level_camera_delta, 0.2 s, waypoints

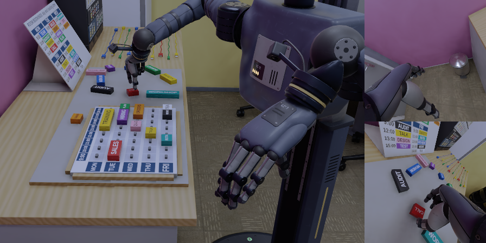R -169 580 1421, 1 100 0, -37 0 93, 29, tips 15 16 124, 15 77 125, 6 43 74, -10 40 66, -21 40 59. L 122 361 505, 0 100 0, 88 0 48, 96, tips 15 12 123, 21 -106 124, 4 -106 125, -13 -107 122, -28 -104 102. Base. Camera 638, 1 46 89, 100 -3 0

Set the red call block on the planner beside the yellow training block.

R500500500500500501501t500500500i500500500m499500500r500500500l499500499 L500500500 B500500500
